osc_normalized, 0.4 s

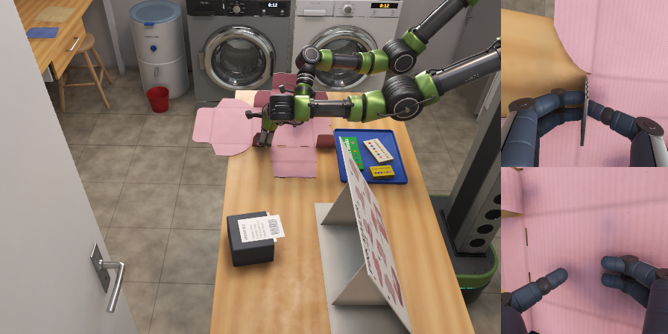R 692 34 14, 24 32 -92, 10 -95 -31, 39, tips 0 -29 129, 12 28 130, -12 27 129. L 802 152 34, 25 -12 -96, 1 -99 13, 0, tips 0 7 128, 12 -7 130, -12 -7 130. Base. Camera 794 1317 1025, 3 -72 -69, -100 -4 0

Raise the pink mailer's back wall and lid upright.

[0.000, 0.000, 0.000, 0.000, 0.000, 0.000, 0.22, 0.000, 0.000, 0.000, 0.000, 0.000, 0.000, 0.000, 0.000, 0.000, -0.112, -0.001, 0.046, 0.046, -0.396, -0.013, 1.00, 0.000, 0.014, 0.021, 0.000, -0.017, 0.014, 0.000, -0.016, 0.014, 0.000, 0.000, 0.000]
